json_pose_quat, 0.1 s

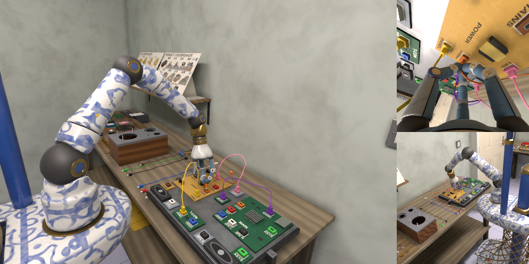R 532 -14 101, -5 -32 -94, 100 3 -6, 1, tips 0 -10 147, 7 3 146, -7 4 146. Base. Camera 17 -637 588, 57 75 -33, 80 -60 2
{"arm": {"position": [0.532, -0.014, 0.101], "rotation": [0.096, 0.684, 0.710, -0.135], "gripper": 0.001, "thumb": [0.000, -0.010, 0.147], "index": [0.007, 0.003, 0.146], "middle": [-0.007, 0.004, 0.146]}, "base": [0.000, 0.000, 0.000]}

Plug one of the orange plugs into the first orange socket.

{"arm": {"position": [0.532, -0.014, 0.100], "gripper": 0.000, "thumb": [0.000, -0.008, 0.146], "index": [0.005, 0.003, 0.145], "middle": [-0.006, 0.003, 0.145]}}
